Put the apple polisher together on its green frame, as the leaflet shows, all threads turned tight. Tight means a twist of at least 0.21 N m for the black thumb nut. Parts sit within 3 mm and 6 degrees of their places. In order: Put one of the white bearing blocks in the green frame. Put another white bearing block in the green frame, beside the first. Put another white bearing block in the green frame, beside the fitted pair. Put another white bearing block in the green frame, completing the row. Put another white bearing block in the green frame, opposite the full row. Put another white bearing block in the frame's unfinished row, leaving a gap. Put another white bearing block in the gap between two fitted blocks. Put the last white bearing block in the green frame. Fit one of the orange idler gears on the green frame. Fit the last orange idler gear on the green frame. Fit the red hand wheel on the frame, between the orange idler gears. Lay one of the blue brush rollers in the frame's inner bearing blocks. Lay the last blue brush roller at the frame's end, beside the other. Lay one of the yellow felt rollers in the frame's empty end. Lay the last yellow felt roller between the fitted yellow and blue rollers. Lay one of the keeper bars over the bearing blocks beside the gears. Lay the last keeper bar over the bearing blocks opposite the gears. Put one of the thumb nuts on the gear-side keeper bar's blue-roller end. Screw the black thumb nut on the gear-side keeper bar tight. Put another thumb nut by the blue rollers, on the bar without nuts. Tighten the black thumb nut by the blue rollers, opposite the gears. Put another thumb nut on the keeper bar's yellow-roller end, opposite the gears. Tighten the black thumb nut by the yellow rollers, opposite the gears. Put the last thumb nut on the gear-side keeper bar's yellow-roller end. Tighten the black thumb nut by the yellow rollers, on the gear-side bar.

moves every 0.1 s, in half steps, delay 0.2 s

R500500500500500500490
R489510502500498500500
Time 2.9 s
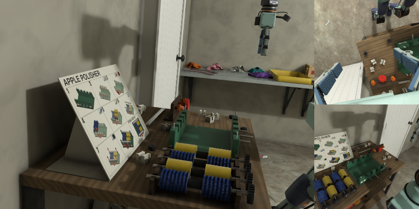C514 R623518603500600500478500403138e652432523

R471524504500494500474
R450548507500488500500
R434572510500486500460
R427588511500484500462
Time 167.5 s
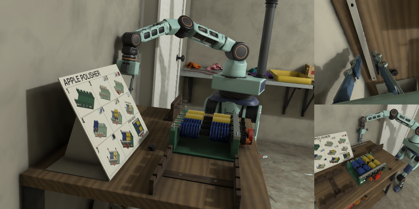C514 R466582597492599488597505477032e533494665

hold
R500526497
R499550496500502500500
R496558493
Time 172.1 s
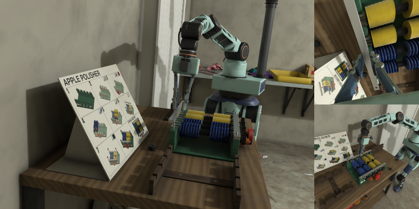C514 R529568534492599488597505477020e563491625

R500510500
R499516501
R499512501
hold
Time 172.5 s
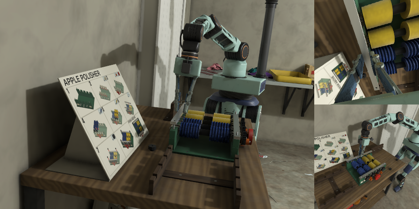C514 R529570534492599488597505477020e563491625

hold
hold
R500516500
R500528500
R500524500
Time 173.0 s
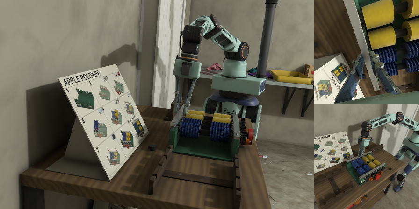C514 R529571534492599488597505477020e562492625

hold
hold
hold
R500500500
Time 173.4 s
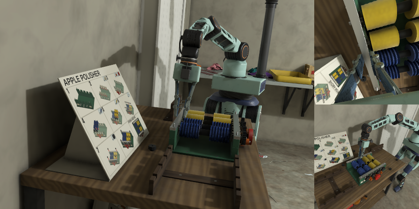C514 R529574534492599488597505477020e562493624

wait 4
R500500500500500500510
R500500500500500500507
hold
hold
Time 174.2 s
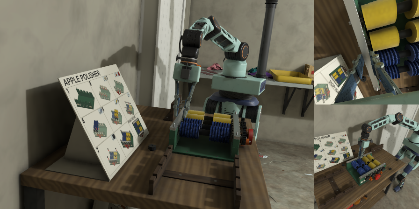C514 R529574534492599488597505477026e562493625

R503490500
R504468504499504499500
R516450521499520496505
R531446550500546492500
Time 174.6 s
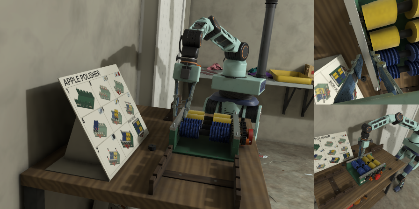C514 R529573534492599488597505477027e562491625

R550450574502568490510
R560456594502582487500
R568466603504586486506
R570472606505588488500e534408569
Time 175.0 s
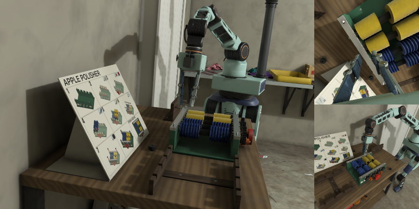C514 R537562546493599491582500442037e564470637

R568478603506588489506
R566486602506588489500
R557500586508578491500
R539520556507560493500
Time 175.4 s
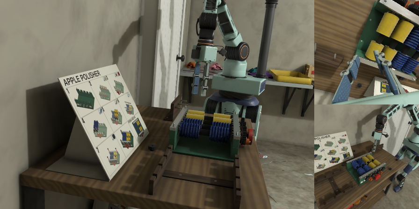C514 R552556569497600496529497404048e574451652

R521526530504538496500
R508516512503518497500
R503504503501504499503
R500500500500500500503
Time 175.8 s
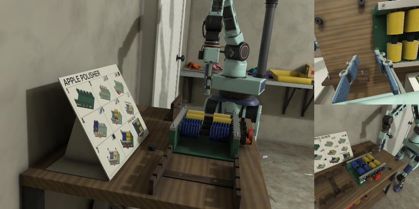C514 R560560579499600500490500401048e578447654

hold
hold
hold
hold
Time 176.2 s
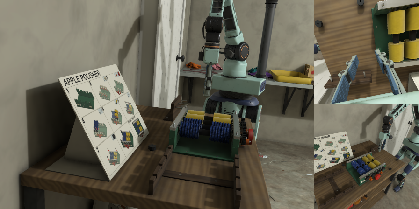C514 R560560580500600500489500401051e578447654

B499502499
B498505496
B496509493
B495513490
R500500500 B493516487
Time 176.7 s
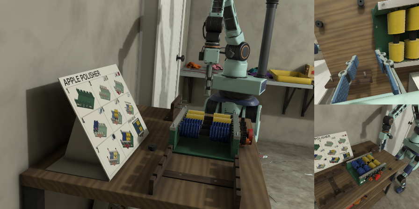C514 R561560580500600500488500401051e580447655

B492520484
B491524481
B490526479
B489529477
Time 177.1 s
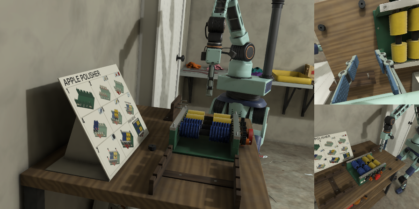C514 R564560582500600500483500401051e587447656

B488531475
B487534473
B486536472
B485537471
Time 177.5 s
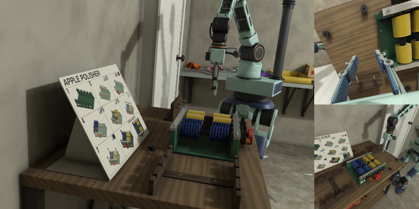C514 R570560585500600500476500403051e598447657

B485537470
B485538469
B485539469
B485539469
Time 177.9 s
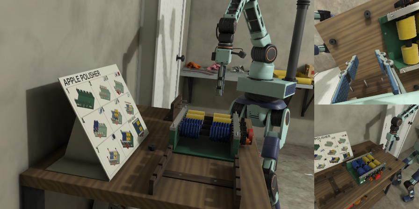C514 R577560588500600500467500405051e612447657

B486538469
B486538470
B486536472
B486534473
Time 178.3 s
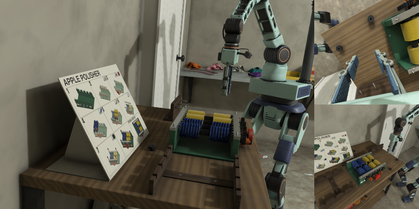C514 R585560591500600500459500409051e626447656

B487532474
B488530476
B490527478
B491524481
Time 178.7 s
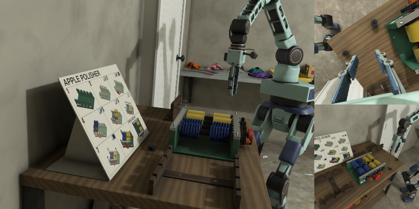C514 R592560592500600500452500413051e638447654

B492521483
B492518486
B494514489
B496510492
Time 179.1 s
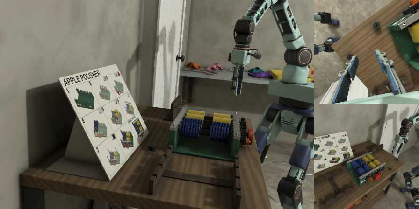C514 R596560593500600500447500415051e646447652

B498506495
B499503497
hold
B501503498
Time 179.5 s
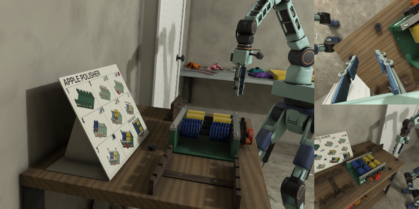C514 R598560593500600500445500416051e648447651

B502506496
B503508494
B504510493
B506512491
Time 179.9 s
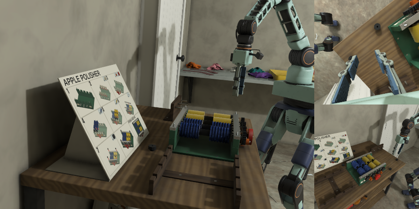C514 R598560592500600500445500417051e649447649

B507514489
B507516487
B508518486
B509521485
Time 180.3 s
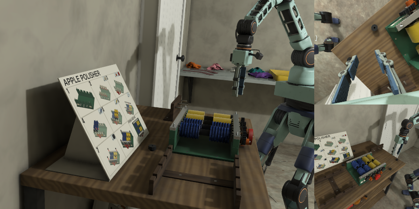C514 R596560589500600500442500419051e649447645

B510522483
B511524481
B512526480
B512527479
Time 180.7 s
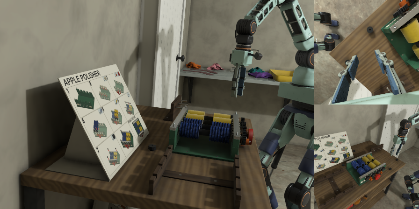C514 R594560584500600500438500422051e650447637

B513529478
B514530477
B515532476
B516533474
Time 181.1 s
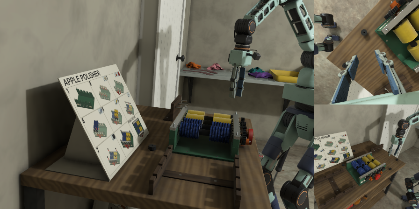C514 R591560578500600500433500426051e650447628

B516534473
B516535473
B517537472
B518538471
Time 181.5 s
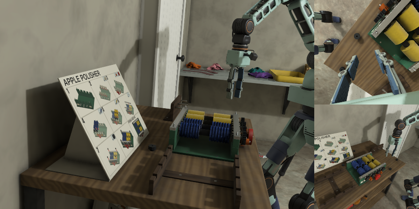C514 R587560572500600500427500432051e650447616

B518538471
B518538470
B518539469
B519540469
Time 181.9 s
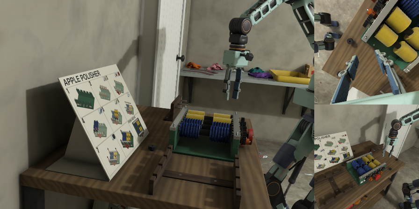C514 R582560565500600500421500438051e649447603

B519541469
B519540470
B519539469
B519539469
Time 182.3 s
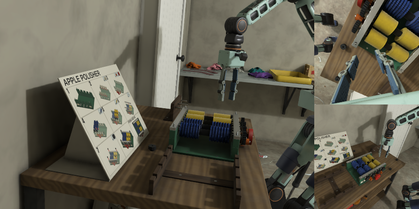C514 R576560557500600500416500446051e646447590

B518540469
B518539470
B518539470
B518538471
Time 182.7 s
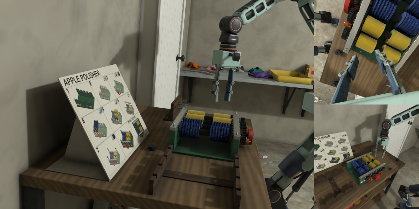C514 R570560551500600500411500454051e642447577

B518537471
B517536472
B516535473
B516535474
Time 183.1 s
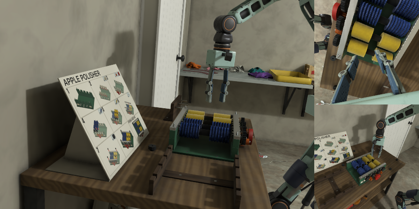C514 R562560546500600500407500462051e637447565

B515533474
B515531475
B514530477
B513529479
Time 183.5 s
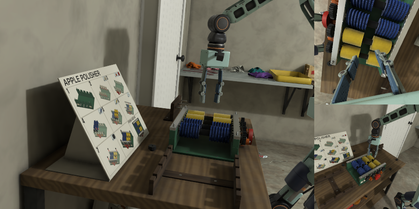C514 R556560542500600500405500470051e632447555

B512528479
B512526480
B511523482
B510521483
